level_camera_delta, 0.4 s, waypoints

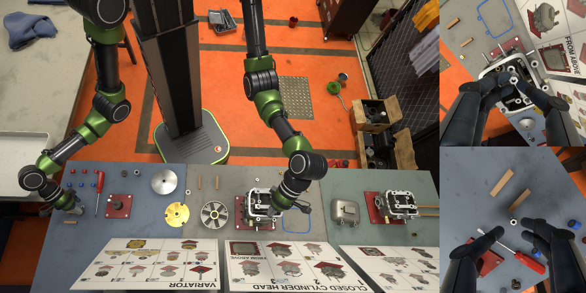R -520 1030 190, 0 100 0, -74 0 67, 25, tips 0 -22 145, 12 20 147, -12 20 147. L 216 830 162, 1 100 0, -58 0 -81, 6, tips 0 14 146, 12 -12 147, -12 -6 147. Base. Camera 1080, 4 91 41, 100 -4 0

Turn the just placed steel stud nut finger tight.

R500500500500500500501t500500501i500500500m500500500 L501500500500524500494t500490496i500510496m500505497 B500500500
